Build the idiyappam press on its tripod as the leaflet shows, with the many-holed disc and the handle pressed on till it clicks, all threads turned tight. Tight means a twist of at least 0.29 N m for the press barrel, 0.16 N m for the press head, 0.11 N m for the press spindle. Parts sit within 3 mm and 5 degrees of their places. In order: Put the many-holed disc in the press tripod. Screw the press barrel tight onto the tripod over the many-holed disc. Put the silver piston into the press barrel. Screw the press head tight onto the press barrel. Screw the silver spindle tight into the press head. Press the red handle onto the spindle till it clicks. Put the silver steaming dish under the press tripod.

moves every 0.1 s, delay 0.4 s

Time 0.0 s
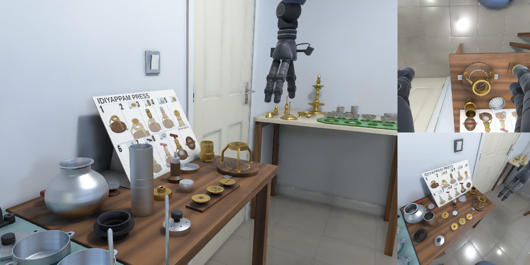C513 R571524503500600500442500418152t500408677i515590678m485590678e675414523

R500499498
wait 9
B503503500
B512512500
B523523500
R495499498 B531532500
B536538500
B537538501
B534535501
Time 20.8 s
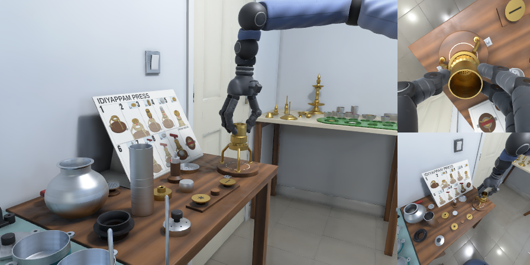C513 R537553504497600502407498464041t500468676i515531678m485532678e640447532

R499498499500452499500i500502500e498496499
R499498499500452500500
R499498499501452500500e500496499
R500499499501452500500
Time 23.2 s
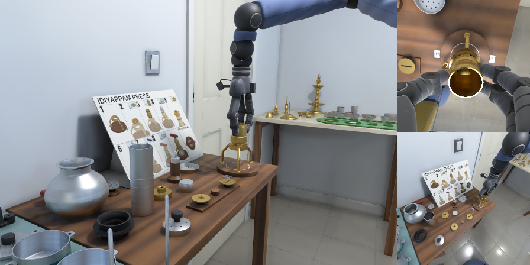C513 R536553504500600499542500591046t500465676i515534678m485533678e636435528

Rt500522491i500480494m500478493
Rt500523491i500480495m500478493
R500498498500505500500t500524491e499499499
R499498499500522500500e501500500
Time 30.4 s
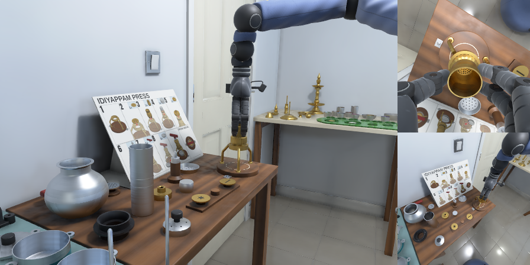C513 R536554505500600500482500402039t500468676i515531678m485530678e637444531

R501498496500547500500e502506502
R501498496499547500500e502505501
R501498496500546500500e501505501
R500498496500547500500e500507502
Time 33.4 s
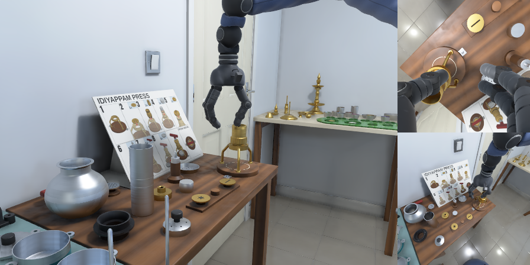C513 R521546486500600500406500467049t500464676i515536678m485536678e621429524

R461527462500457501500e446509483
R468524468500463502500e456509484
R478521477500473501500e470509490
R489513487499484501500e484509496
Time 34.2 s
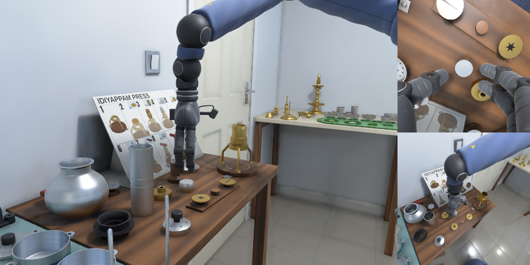C513 R493570457501600500493500400049t500464676i515536678m485536678e574433509

R500507499
R500518501
R500523501
R500521501t500501501i500498500m500498500
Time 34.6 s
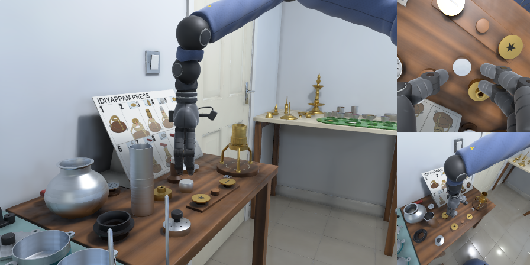C513 R492570457500600499495499400049t500464676i515536678m485536678e573433508

R501516500t500504501i500495500m500495500e495510502
R501510499i500495500m500495500
R500504499t500506500i500495500m500495500
R500502499t500506500i500495500m500495500
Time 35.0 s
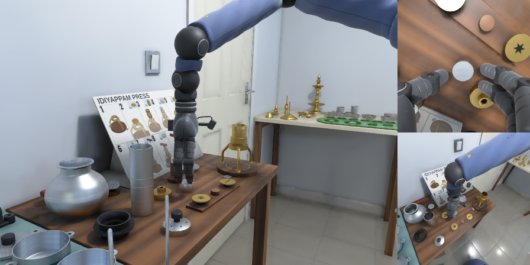C513 R492578457500600499495499400049t500464676i515536678m485536678e571438509

Rt500506500i500495500m500495500
Rt500501500i500495500m500495500
Rt500503499i500498499m500498499
Rt500508497i500494498m500495498
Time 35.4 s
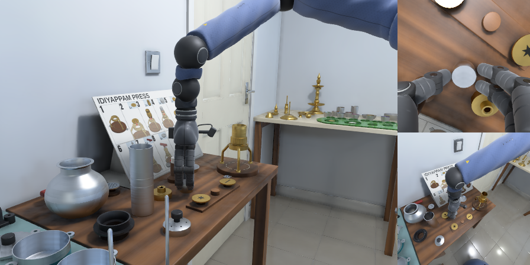C513 R492583458500600499495499400039t500469677i515530678m485530678e570441510

Rt500515495i500491497m500492497
R500492499t500517495i500488497m500489497
R501482499500499500500t500515495
R507470505501493500500i500488496
R515462513501486500500e528474503
R524461521500480500500e539473506
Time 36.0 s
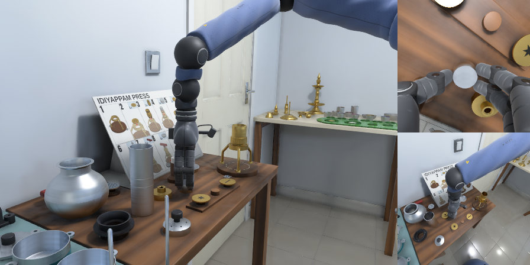C513 R492583458500600499495499400032t500472676i515528678m485527678e570441510

R531463528500477500500e547475509
R534464531500475500500e550477508
R533463532500474499500e552490513
R532462532500474499500e552499515
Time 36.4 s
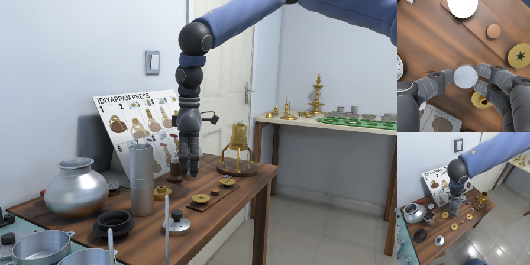C513 R495572461500600500506500400032t500473676i515528678m485527678e577433511

R531463532500474499500
R532464532501474499500
R534466533501474499500
R534474533501475499500e546493501
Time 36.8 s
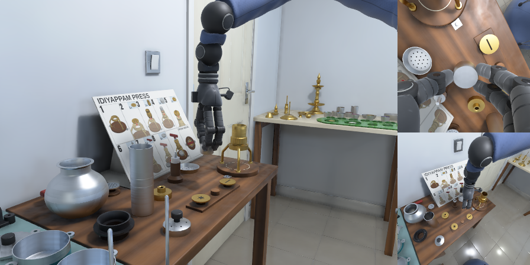C513 R509556475499600500542500409032t500473676i515528678m485527678e599424516

R535483535501475499500e544497501
R529491529501479499500e534502502
R521498520500486499500e522505503
R510501510500492499500
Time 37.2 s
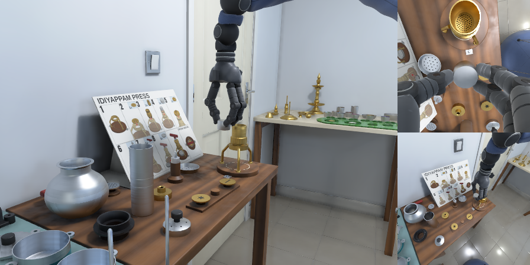C513 R522541490499600499574500432032t500473676i515528678m485527678e622421520

R503500502
hold
hold
R501510500
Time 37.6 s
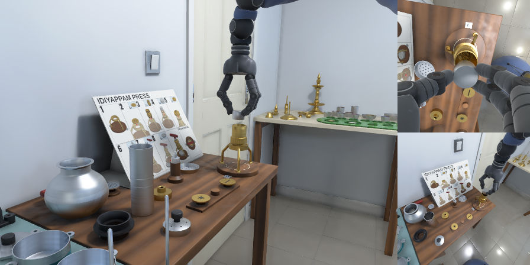C513 R535537503499600499591500458032t500473676i515528678m485527678e638421521

R500521500
R500519500
R499510499t500511497i500491498m500492498
R501504498t500504499i500497499m500497499
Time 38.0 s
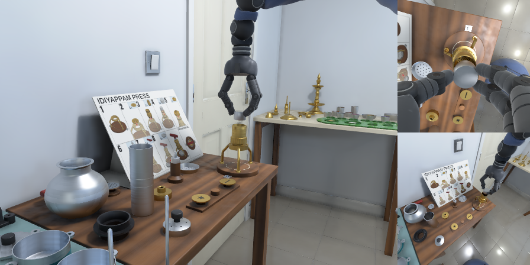C513 R535537504500600499592500460032t500473676i515528678m485527678e639421521

R501501498t500499500i500501500m500501500
Rt500498500i500502500m500502500
Rt500497500i500503500m500503500
Rt500496500i500504500m500504500
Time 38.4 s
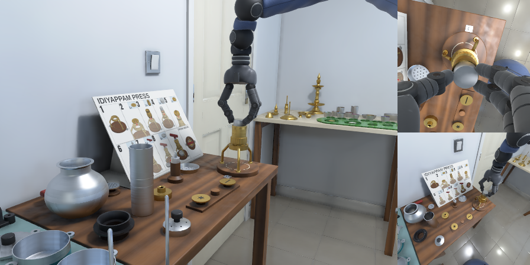C513 R535545505500600499592499460032t500473676i515528678m485527678e637425523

Rt500495500m500504500
Rm500503500
hold
R500494498501499500500
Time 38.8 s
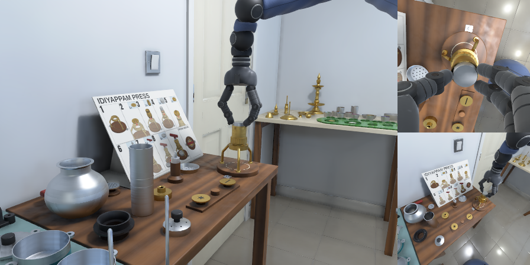C513 R535546505500600499592500460037t500470677i515530678m485529678e637425523

R499484497501496500500e502492496
R494479493500492500500t500493500i500507500m500507500e497488494
R485484484500488500500t500489500i500510500m500511500e486488494
R474493475500486500500t500491500m500509500e472491494
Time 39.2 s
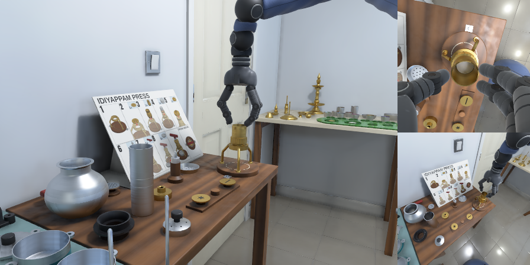C513 R535546505500600499592500460045t500466677i515533678m485533678e637425523

R465504467500485500500e458494494
R460512462500484500500e450497493
R460517461500484500500e448501493
R460519461499484501500e447504491
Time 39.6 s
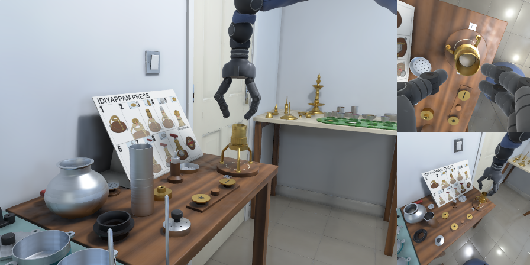C513 R532539502500600500596500471056t500460677i515539678m485538678e634420520

R460521463499485501500
R461524463500485501500
R461525462500484501500
R461525462500484501500e448512485
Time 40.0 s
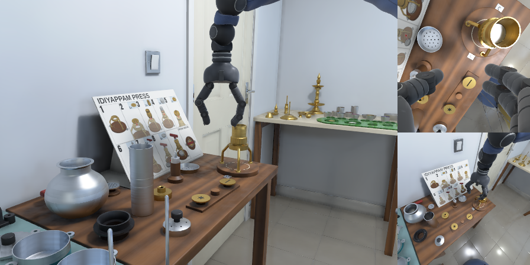C513 R516544486501600500600499494065t500455677i515543678m485543678e612417515

R461524463499485501500e449512482
R460523462499485501500e450514481
R461522463500484502500e452515480
R466519466500486502500e458515480
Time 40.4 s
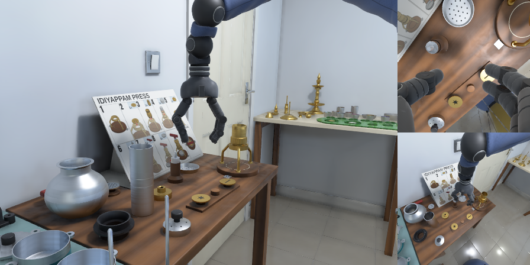C513 R499555469501600500598499518065t500455677i515543678m485543678e588420509

R474514474500490501500e469513485
R483510484500493501500e480510491
R493504493
hold
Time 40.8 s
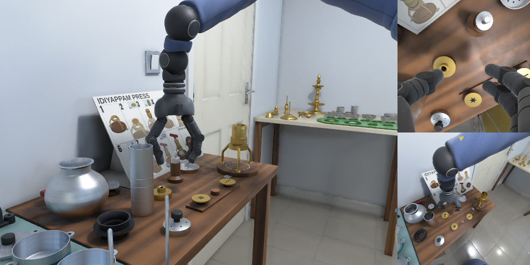C513 R482566453501600500591499541065t500455677i515543678m485543678e565425498

hold
hold
R499515500
R499530502
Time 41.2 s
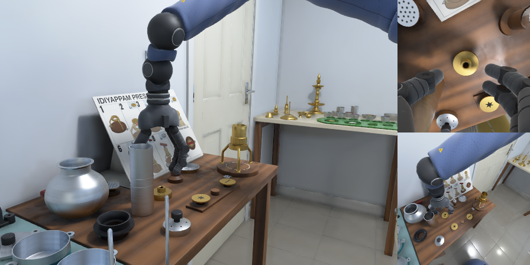C513 R475570445500600500586500551065t500455677i515543678m485543678e556428492

R500530502
R500521500t500504500i500496500m500496500
R501513498t500505500i500495500m500495500
R501508498t500505500i500495500m500495500
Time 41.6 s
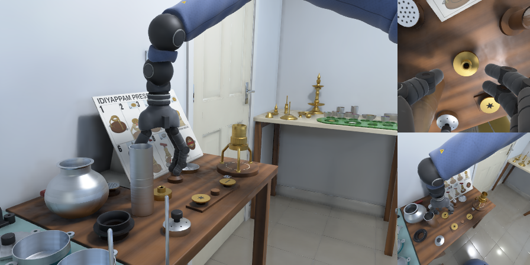C513 R475575445500600500586500551065t500455677i515543678m485543678e554432493

R500504499t500505500i500495500m500495500
R500502499t500505500i500495500m500495500
Rt500505500i500495500m500499500
Rt500501500i500499500m500499500
